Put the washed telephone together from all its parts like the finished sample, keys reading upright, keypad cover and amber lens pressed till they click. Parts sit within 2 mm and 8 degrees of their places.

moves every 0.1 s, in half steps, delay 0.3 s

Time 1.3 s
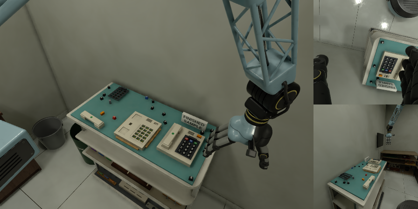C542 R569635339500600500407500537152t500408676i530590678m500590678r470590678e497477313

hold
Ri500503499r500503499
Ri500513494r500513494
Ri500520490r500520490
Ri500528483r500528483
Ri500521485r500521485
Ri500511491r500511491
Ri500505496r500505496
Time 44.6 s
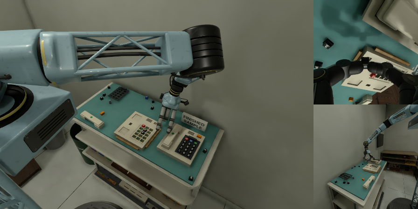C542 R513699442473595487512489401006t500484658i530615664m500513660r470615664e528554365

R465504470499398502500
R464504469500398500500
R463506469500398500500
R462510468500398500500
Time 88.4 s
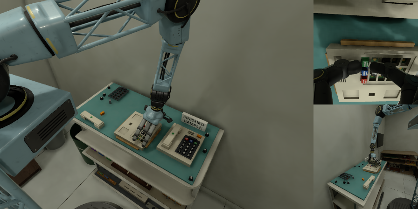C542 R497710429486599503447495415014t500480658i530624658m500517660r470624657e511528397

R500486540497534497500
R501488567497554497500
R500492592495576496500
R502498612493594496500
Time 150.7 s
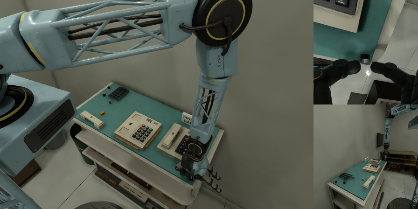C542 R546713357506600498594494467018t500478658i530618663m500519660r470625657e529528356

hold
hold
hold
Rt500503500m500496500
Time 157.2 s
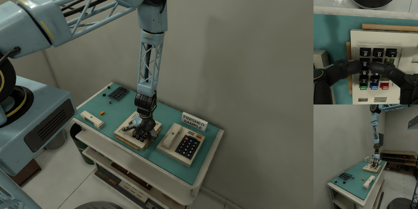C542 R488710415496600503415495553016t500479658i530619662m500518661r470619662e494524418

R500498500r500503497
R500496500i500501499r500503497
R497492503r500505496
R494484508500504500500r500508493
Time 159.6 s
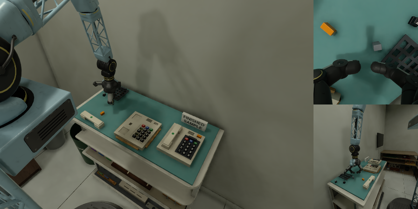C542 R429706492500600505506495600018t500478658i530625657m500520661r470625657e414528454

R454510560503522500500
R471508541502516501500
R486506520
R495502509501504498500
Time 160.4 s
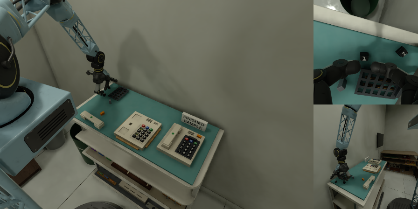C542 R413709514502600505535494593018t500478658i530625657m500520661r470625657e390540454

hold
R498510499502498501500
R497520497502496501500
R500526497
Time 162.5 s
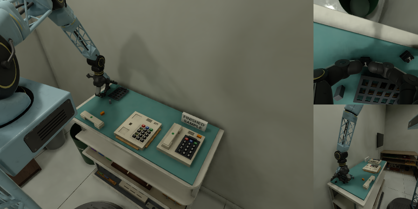C542 R412715514502600506534494594010t500482658i530623659m500515660r470622659e392545454

hold
R500498500i500499501m500499500r500498502
R501494498
R506486492500506500500m500498500
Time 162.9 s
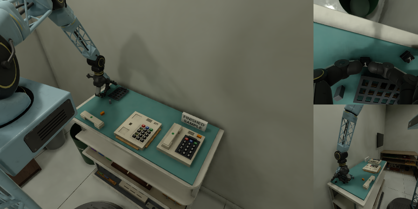C542 R412715514502600506534494594010t500481657i530621661m500515660r470617663e392545454

R516478482500512500500t500501500r500501499
R530470465500520500500r500502498
R544462448499530502500
R560462430499542502500t500502499r500499501
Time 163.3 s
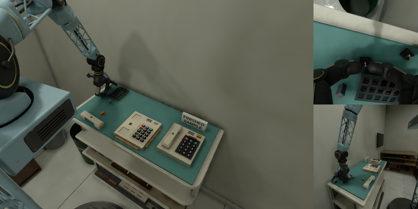C542 R414713512502600506537493592010t500481658i530620661m500514660r470616664e393542454

R570468418497552500500
R577478410497556500500m500498499e544454495
R578486409497556500500r500501499
R581494406498558499500
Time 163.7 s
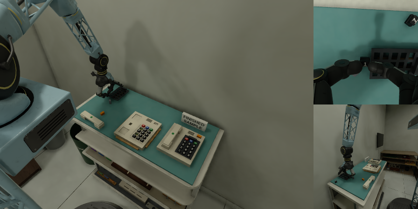C542 R425705498503600505562494578009t500481658i530620661m500514661r470617663e400530454

R582498407500558500500
R581500406499558502500r500499500
R581500409497558500500
R575500412497554500500r500498501
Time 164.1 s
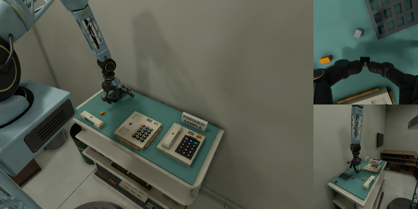C542 R442703479505600503589494545009t500481658i530620662m500514661r470618663e417522452

R571500416500552500500
R570500418500550500500
R570500418499548502500
R566500420499548502500e608496453
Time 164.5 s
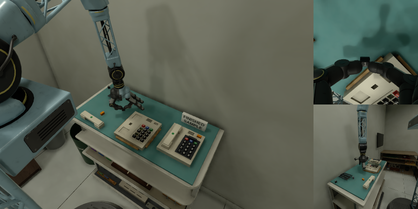C542 R458703460506600501600494507009t500481658i530620662m500514661r470616664e441519447

R569502419499550502500
R569506422498548499500
R560512430500542500500
R545514447500532500500
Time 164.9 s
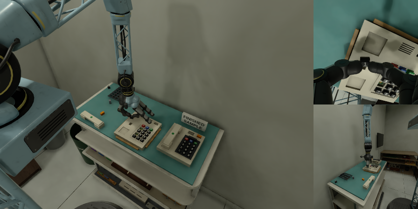C542 R472703443506600498595494471009t500481658i530620662m500514661r470616664e466518437

R529514467500522500500
R514512483500512500500
R505508494
R501504498
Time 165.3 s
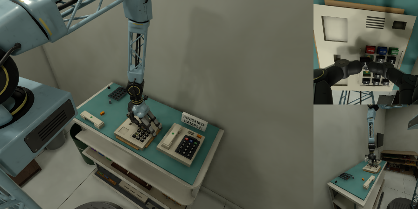C542 R482706431505600497585494448009t500481658i530620662m500514661r470616664e483521426

hold
hold
R500498503498498496500
R502498504498498493500
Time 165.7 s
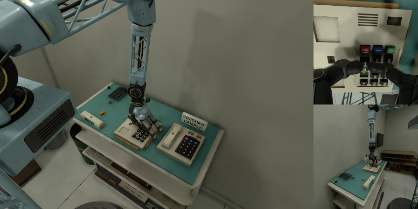C542 R483707430505600497584494446009t500481658i530620662m500514661r470616664e485522425

R500498506
hold
hold
hold
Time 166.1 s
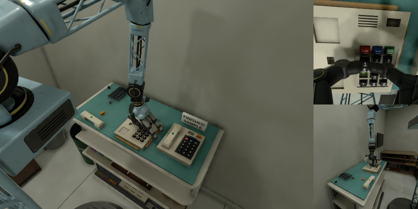C542 R483707431508600496584491447009t500481658i530620662m500514661r470616664e482522427

hold
R498502499
hold
R501504498
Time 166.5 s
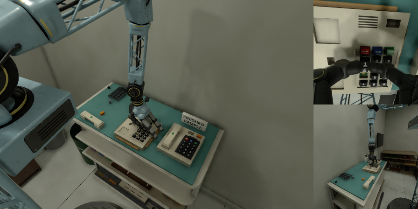C542 R483707431508600496584491447009t500481658i530620662m500514661r470616664e482522428

R500502500
R498504499
R500504500
R500506500
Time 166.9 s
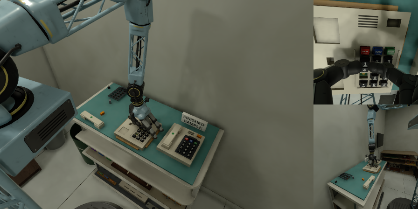C542 R483708431508600496584491447009t500481658i530620662m500514661r470616664e482523427

R500506500
hold
hold
hold
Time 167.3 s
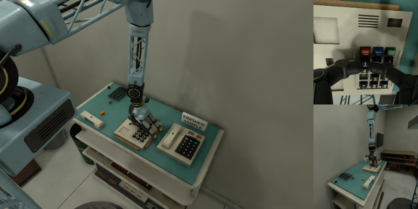C542 R483709431508600496585491447009t500481658i530620662m500514661r470616664e483524427

Rt500501500m500499499
Rt500501500m500499500
Rt500499500m500501500
hold
Rt500498500m500502500
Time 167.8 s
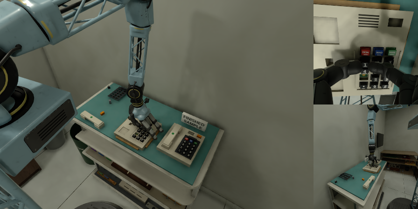C542 R483709431508600496584491447009t500481658i530620662m500514660r470616664e483524427

Rt500496500i500502498m500505500r500504497
Rt500497500i500504497r500507495
Ri500504496r500507495
Ri500504496r500505496
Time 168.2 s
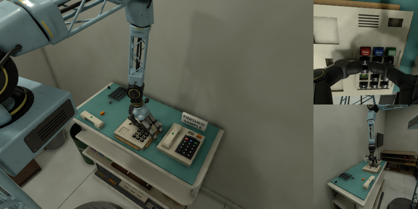C542 R483709431508600496584491447012t500480658i530620661m500516661r470616664e483524427

hold
R499500502500498500500
R499498502i500501499r500501499
R495496509500490500500
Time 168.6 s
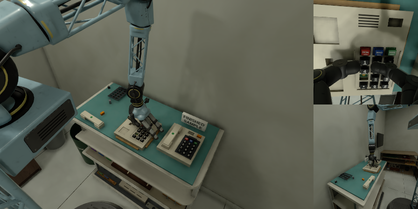C542 R483709431508600496584491447018t500478658i530623658m500520661r470623658e483524427

R487492521500478500500
R472492542500458500500
R458494564499436502500
R445496582499418502500
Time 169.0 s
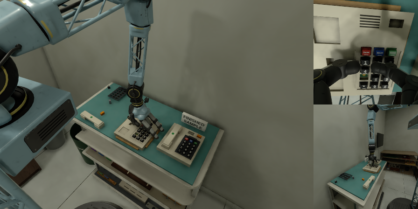C542 R482708432508600497587491452019t500478658i530624657m500520661r470624657e480523429

R437498599499404502500
R432500605500394500500
R432502607500392500500
R432502608500392500500
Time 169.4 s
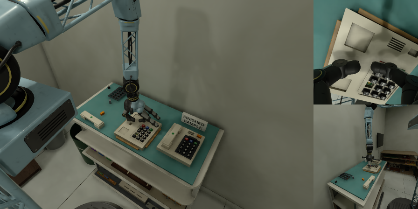C542 R473707447508600500600492500019t500478658i530624657m500520661r470624657e461522441

R432502608499392502500
R431502609500392503500
R432502608502392501500
R433500609502394501500
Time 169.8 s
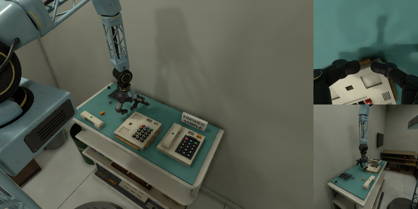C542 R459708470505600504570493571019t500478658i530624657m500520661r470624657e441525449

R432498610500396500500
R432500610500404500500e470536511
R431502609502418501500e470544511
R431500612502438501500e471550509
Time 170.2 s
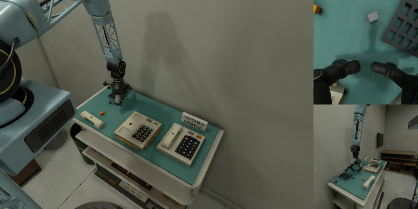C542 R444708493500600505498495600019t500478658i530624657m500520661r470624657e433530452

R431498612503462500500e462554510
R436500606503480500500e454562511
R441502594
R455506572
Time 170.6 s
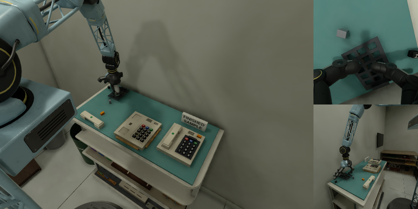C542 R429708516497600503446496584019t500478658i530624657m500520661r470624657e425541454

R470502551
R484504525
R494502510
R497502503502500501500
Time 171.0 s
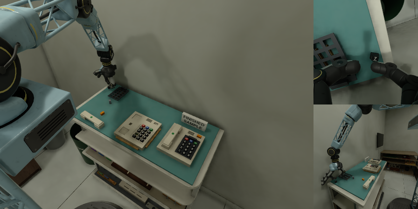C542 R418709534497600504441496581019t500478658i530624657m500520661r470624657e417553455

hold
R501500498
hold
hold
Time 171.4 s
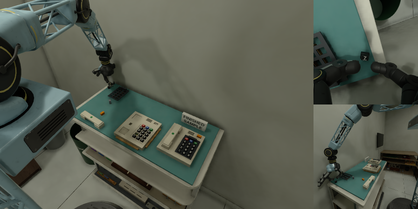C542 R416709536497600504441495581019t500478658i530624657m500520661r470624657e417555455

R498510499
R497520497500498500500
R497526497
R500522500
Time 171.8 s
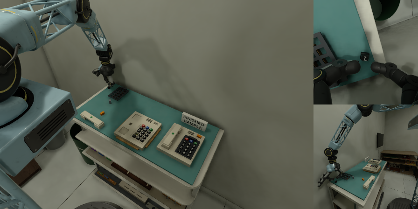C542 R416710536497600504441494581019t500478658i530624657m500520661r470624657e417555455

R501516498
R500508500
R500504500
hold
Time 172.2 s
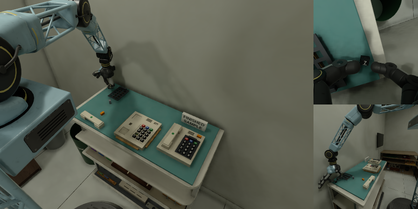C542 R416714536497600504441495580019t500478658i530624657m500520661r470624657e417560455

hold
hold
Rt500504500m500496499
Rt500505500m500494499
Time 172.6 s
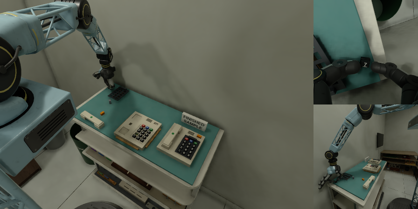C542 R416715536497600504441495580019t500478658i530624657m500520661r470624657e417560454

Rt500505500
Rt500504500m500495500
Rt500499500m500500501
Rt500499499i500498502m500498499r500498502
Ri500495504r500495504
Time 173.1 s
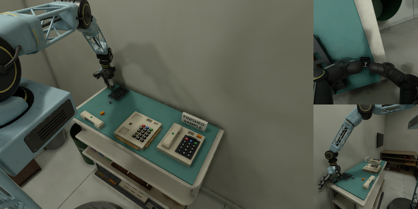C542 R416715536497600504441494580010t500482658i530624657m500515660r470624657e417560454

Rt500501500i500495505m500497499r500495505
Ri500494505r500496504
Rt500502500r500496503
Ri500498501r500499501
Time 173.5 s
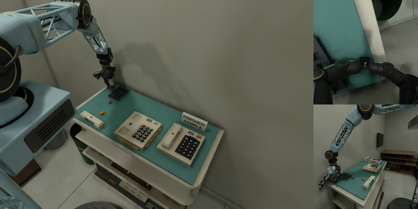C542 R416715536497600504441494580010t500481658i530621660m500514660r470620661e417560454

Ri500498501r500501499
R501498498
R505494491
R511486478
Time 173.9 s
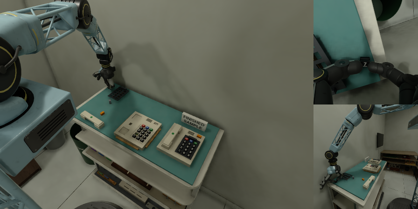C542 R416715536497600504441495580009t500481658i530617663m500514660r470616664e417560454

R522480459
R535474435
R546474413500504500500
R553476398500510500500
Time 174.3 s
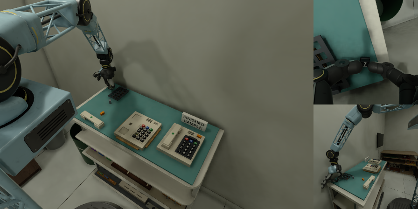C542 R418713532497600505441494580009t500481658i530615664m500514660r470616664e419554455

R558484389498522499500
R559490388497540500500
R559494388497562500500
R559494388497582500500
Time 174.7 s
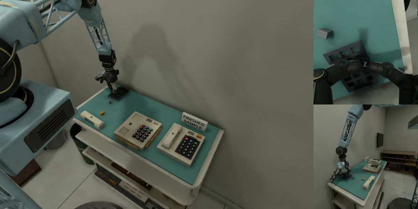C542 R429708511497600506447494585009t500481658i530615664m500514660r470616665e427536453

R561494386497594500500
R558494386497600500500
R559492388497602500500
R559494388497602500500
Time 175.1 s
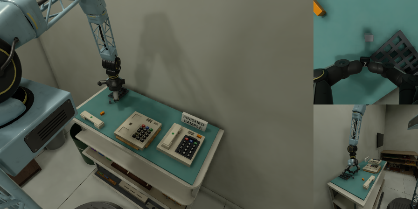C542 R442707488500600506500494600009t500481658i530615664m500514660r470616665e433526451

R558492389498602499500
R559494388498602499500
R557494391498600499500
R554494396499594502500
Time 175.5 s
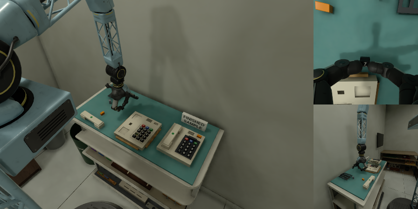C542 R454705464504600504569494572009t500481658i530615664m500514660r470616665e445521447

R551494404499588502500e616494441
R551496409500584500500e617500434
R547500414498578499500e601504437
R541506422500570500500e589510439
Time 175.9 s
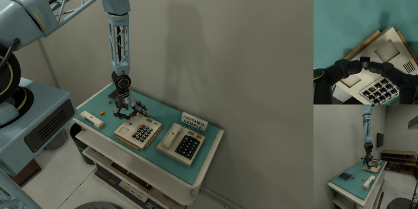C542 R466704442506600500599494511009t500481658i530615664m500514660r470616665e467518436

R536512431500562500500e584518438
R527514450500546500500e570518446
R518514470499528502500
R506510487499512502500
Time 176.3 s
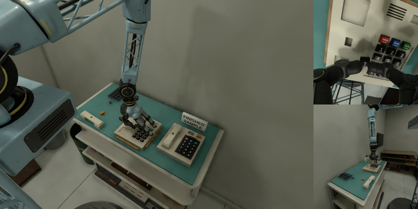C542 R474705425506600497591494459009t500481658i530615664m500514660r470616665e487521423

R500506497
hold
hold
hold
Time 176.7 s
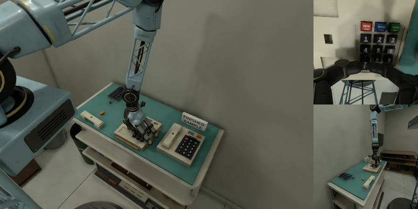C542 R476707421505600496585494447009t500481658i530615664m500514660r470616665e493523418

hold
R500502500
R503504500502502501500
R503504500
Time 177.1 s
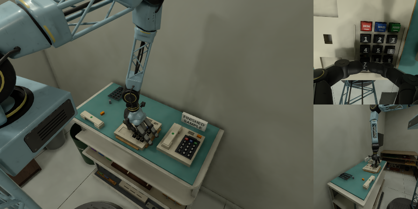C542 R477707421505600496585494447009t500481658i530615664m500514660r470616665e493523418

R502504501503500503500
R499504502
R500504500
R500506500
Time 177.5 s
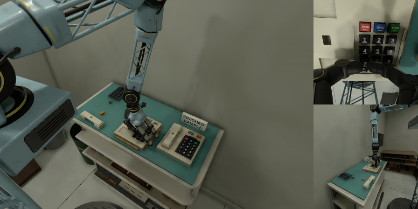C542 R477708421504600497584495447009t500481658i530615664m500514660r470616665e495524417

R500506500
R498504499
hold
hold
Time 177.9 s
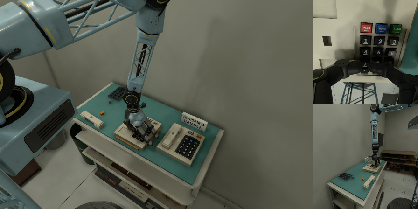C542 R477709421503600498585496447009t500481658i530615664m500514660r470616665e496525416

hold
R500500500m500499499r500503498
Rt500501500m500499500r500501499
Rt500499500m500501500r500499500
Rr500499501
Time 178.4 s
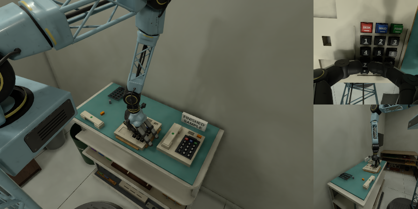C542 R477709421503600498585496447009t500481658i530615664m500514660r470616665e496526416

Rt500498500m500502500
Rt500498500i500504497m500503500r500504497
Rt500499500i500507495r500506495
Ri500507494r500506495
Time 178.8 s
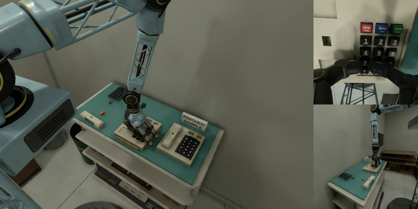C542 R477709421503600498585496447011t500481658i530615664m500515661r470617664e496526416

Ri500505496r500505495
R500498500r500503497
R497496503i500502498r500503497
R489494517500494500500
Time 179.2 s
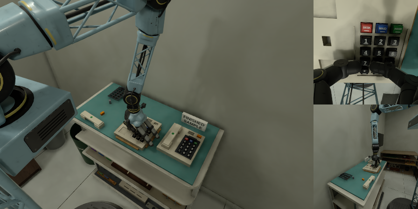C542 R477709421503600498585496447014t500480658i530622659m500517661r470622660e496526416

R478492531500490500500
R462492554498482499500r500505496
R449492572498476499500
R441492581500474500500r500503497e397488575
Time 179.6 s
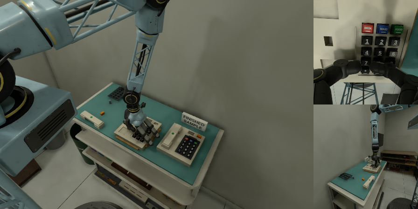C542 R475708423503600498586496449015t500479658i530624657m500518661r470621660e492524419

R445494580500474500500e396490566
R448496574501474498500e386494566
R449498572501476498500e377496563
R449498569498478499500e377498555
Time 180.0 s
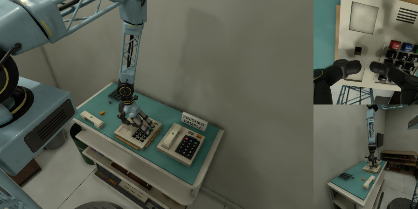C542 R465707438504600498593496464015t500479658i530624657m500518661r470625657e472522435

R453498568498478499500e369502549
R450498573501474498500e359504545
R444496581501474498500e362510538
R444498575498476499500
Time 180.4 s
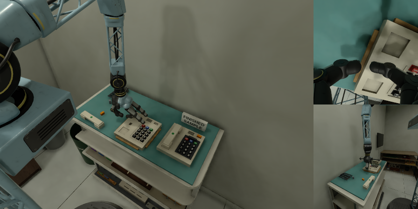C542 R455707452505600498598495480015t500479658i530624657m500518661r470625656e447521446

R440498588500470500500e381512519
R430496603501466498500e379520515
R430498601501466498500e398520508
R436500590500470497500e410524504
